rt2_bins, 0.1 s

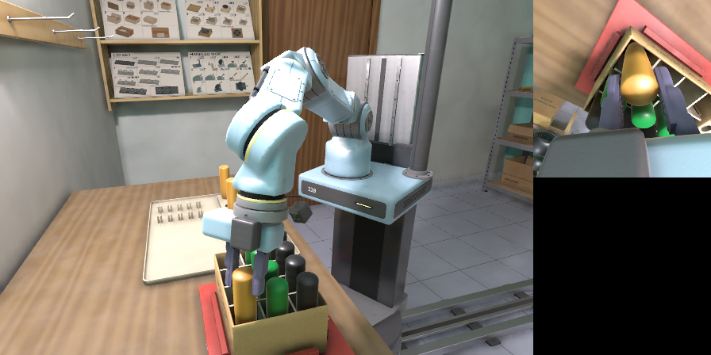R 746 269 150, 21 6 -98, 26 -97 0, 30. Camera 996 536 427, -68 -66 -33, -69 72 -2

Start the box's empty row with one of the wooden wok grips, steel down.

0 128 128 126 128 128 128 169
